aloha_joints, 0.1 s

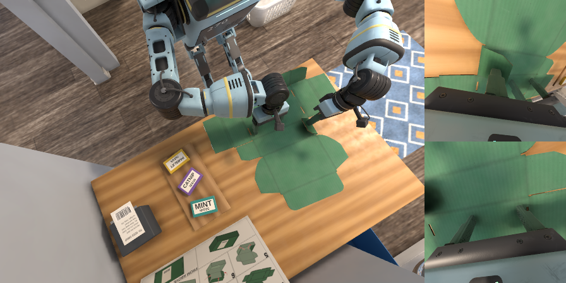R joints 123 25 -91 96 -101 87 77, 563 -90 866, 21 -2 -98, -10 -100 0, 90. L joints 128 16 -98 60 -62 74 34, 635 43 896, -5 -40 -92, -10 -91 40, 0. Torso joints 334. Base. Camera 704 -348 1581, -26 6 -96, 49 87 -8
[2.233, 0.281, -1.707, 1.049, -1.087, 1.289, 0.589, 0.00, 2.152, 0.435, -1.589, 1.671, -1.760, 1.512, 1.341, 0.81, 0.334, 0.000, 0.000, 0.000]

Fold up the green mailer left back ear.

[2.214, 0.294, -1.681, 1.044, -1.064, 1.279, 0.566, 0.00, 2.136, 0.430, -1.605, 1.664, -1.767, 1.505, 1.327, 0.82, 0.333, 0.000, 0.000, 0.000]
